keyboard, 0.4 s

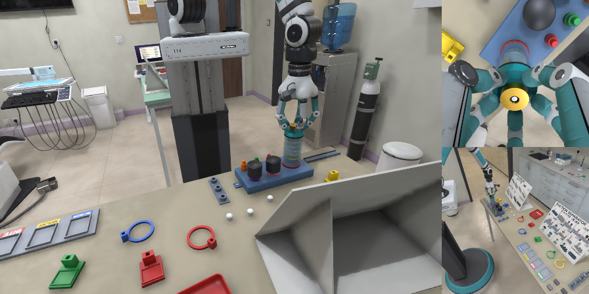R 201 289 635, 0 100 0, -7 0 100, 36, tips 0 -27 147, 25 -8 147, 15 21 146, -16 21 146, -25 -8 147. Base. Camera 1319, -3 48 88, 100 7 0

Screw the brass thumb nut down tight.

> s1 x8 thumb 0 5 0 index -5 2 0 middle -2 -3 0 ring 2 -3 0 little 5 1 0
